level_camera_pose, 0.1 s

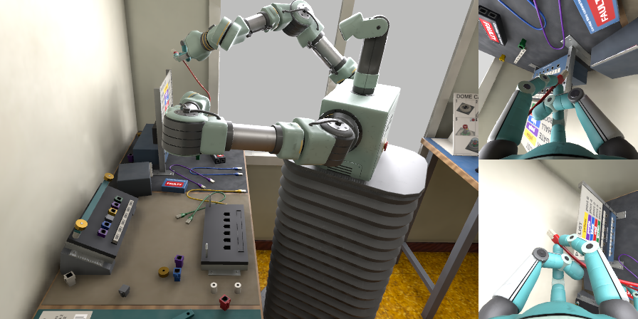R -196 239 1176, -70 39 60, 30 92 -25, 15, tips 0 28 100, 8 5 147, -9 5 147. L -190 529 1076, -31 78 55, -31 46 -83, 16, tips 0 -28 100, 9 -4 147, -8 -4 147. Base. Camera 697, 2 48 88, 100 -5 0
R451560544430539560530592475015t500500500i500500500m500500500 L453632519469578555469546417016t500500500i500500500m500500500 B500500500

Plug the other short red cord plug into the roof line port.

R451562547429540558532592476018t500500501i480498490m520498490 L453633522472582549462538415018i480502490m520501490
